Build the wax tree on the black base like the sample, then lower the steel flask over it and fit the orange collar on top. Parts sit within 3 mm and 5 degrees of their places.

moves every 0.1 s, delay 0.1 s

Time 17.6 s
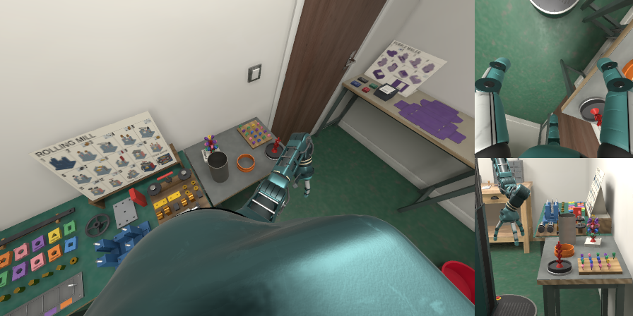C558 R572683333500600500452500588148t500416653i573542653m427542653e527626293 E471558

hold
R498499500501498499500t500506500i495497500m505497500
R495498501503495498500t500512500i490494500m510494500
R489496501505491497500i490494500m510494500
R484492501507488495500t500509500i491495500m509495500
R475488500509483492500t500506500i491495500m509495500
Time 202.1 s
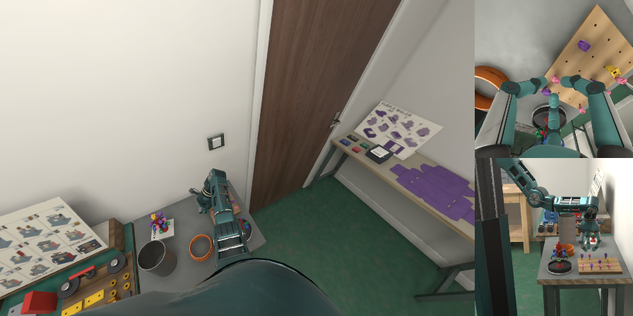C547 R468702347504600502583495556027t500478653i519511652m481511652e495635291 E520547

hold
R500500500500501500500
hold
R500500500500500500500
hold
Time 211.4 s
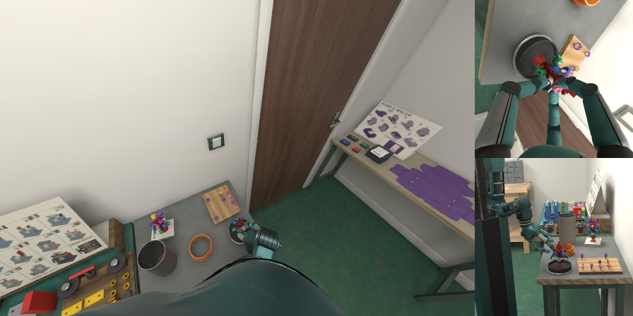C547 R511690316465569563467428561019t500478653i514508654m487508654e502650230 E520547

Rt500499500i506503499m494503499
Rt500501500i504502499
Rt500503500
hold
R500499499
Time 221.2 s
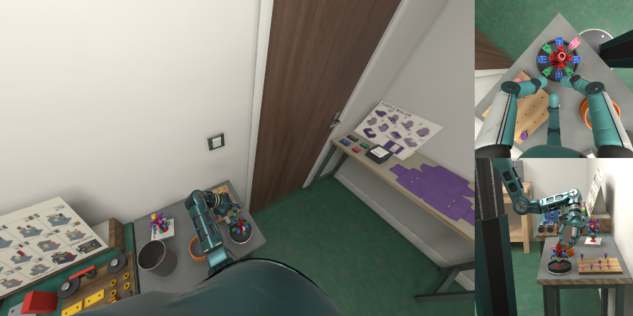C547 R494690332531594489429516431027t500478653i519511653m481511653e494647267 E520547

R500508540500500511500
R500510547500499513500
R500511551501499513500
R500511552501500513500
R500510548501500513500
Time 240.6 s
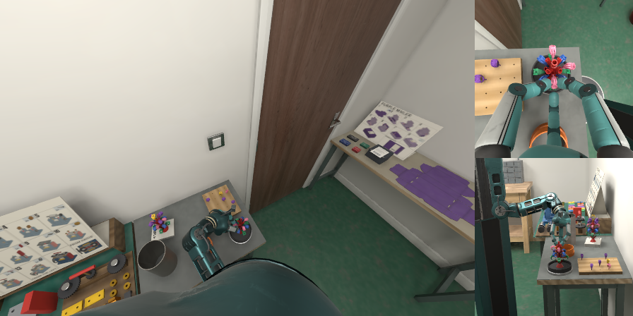C547 R497689321552584518499521402015t500487653i512507654m483510652e507651242 E520547

Rt500499500i499499499
Rt500501500i499500500
Rt500499500i501501500m499501500
Rt500499500i502501500m498501500
Rt500497500i502501500m497502500
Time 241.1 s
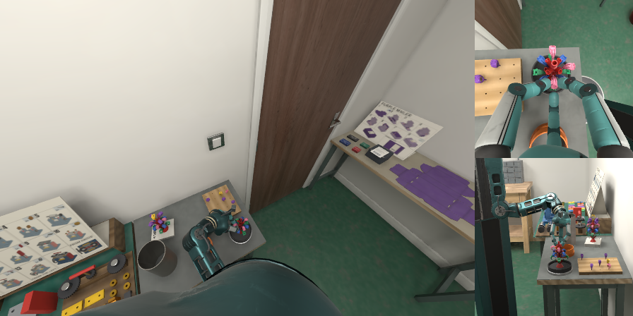C547 R497690321552584518499521402017t500486653i513508654m483510652e507651242 E520547

Rt500497500i503501500m497502500
Rt500494500i507504499m496502500
Ri505503499
Ri503502499m500500501
Rm502499500
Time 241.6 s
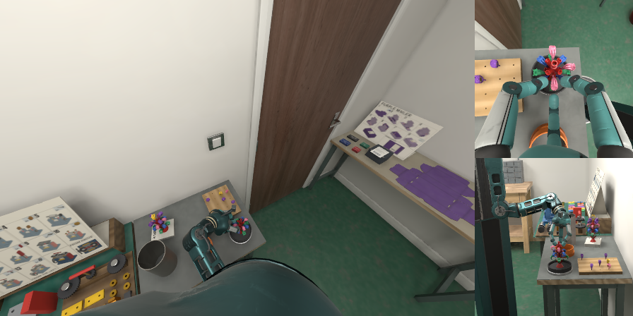C547 R497690321552584517499521402029t500479653i519511653m478513652e507651241 E520547

R499499500m503498500
R498498500
R497496499
R496494499
R495491499
R494489499
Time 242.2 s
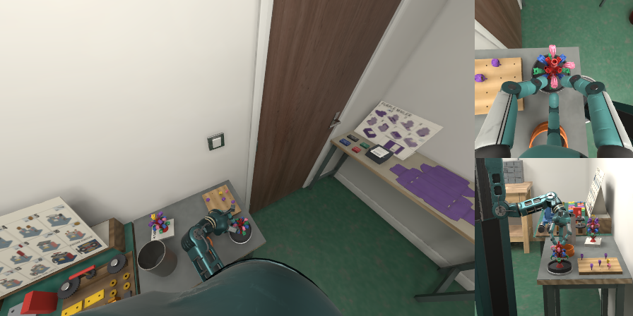C547 R496688320552584518499521402027t500479653i519511653m481511652e507651242 E520547

R493491502500502501500
R493495509501504503500
R494500517503505504500
R495503525504507506500
R495506532504509507500
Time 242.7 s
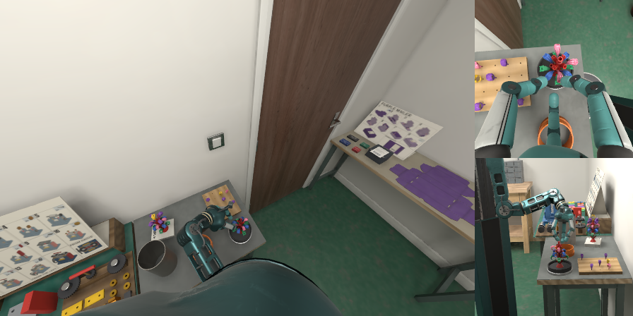C547 R493685324550585517494523403027t500479653i519511653m481511652e504651246 E520547

R495508539504510508500
R494510545505510509500
R494512549505510510500
R494513550505511511500
R495513551505511511500
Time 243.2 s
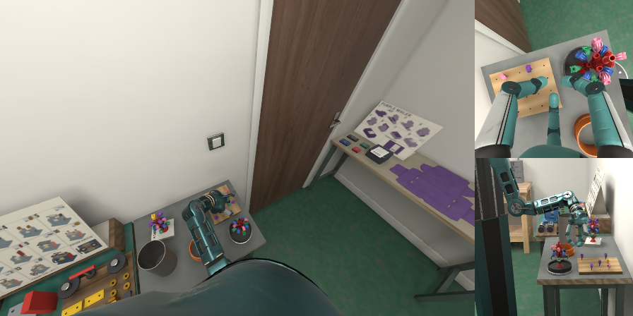C547 R490690344540590515473527408027t500479653i519511653m481511652e495649262 E520547

R495512550506511511500
R495512548505510510500
R495511543505509510500
R496509537505509510500
R497509529505508510500
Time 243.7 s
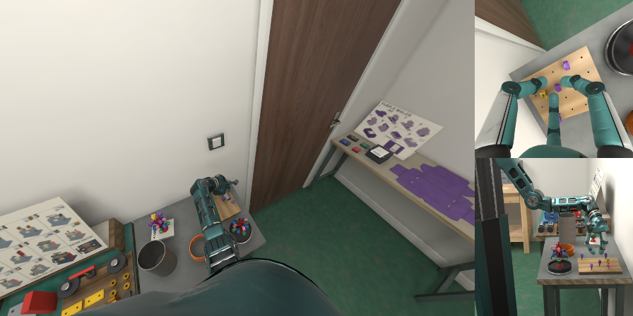C547 R487696369526595517451528417027t500479653i519511653m481511652e489639284 E520547

R499508522504506508500
R500509514503504505500
R501509507
R501507502
R501504500
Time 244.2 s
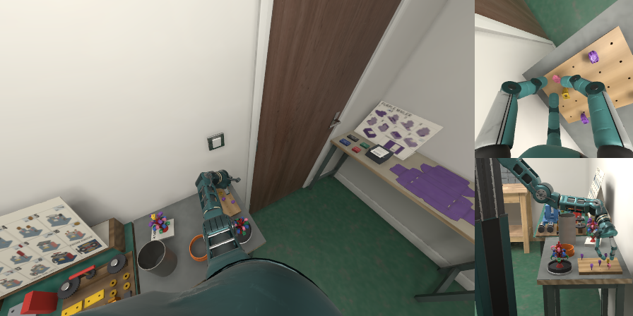C547 R486701379516597520440526424027t500479653i519511653m481511652e487631295 E520547

hold
hold
hold
hold
R501504501500499501500t500502499i497498499m501499500
R502508502500498501500t500506498i493496497m505497498
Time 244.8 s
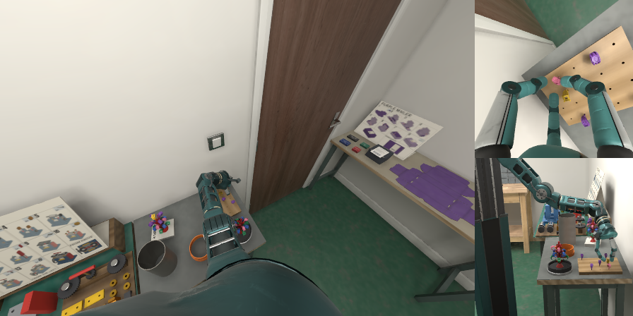C547 R486702379516597520441526424027t500479653i519511653m481511652e487631295 E520547

R503511503500498500500t500502499i498499499m501500500
R502511503500498500500
R502510502t500498501i502501501m499501501
R501508501i502501501
hold
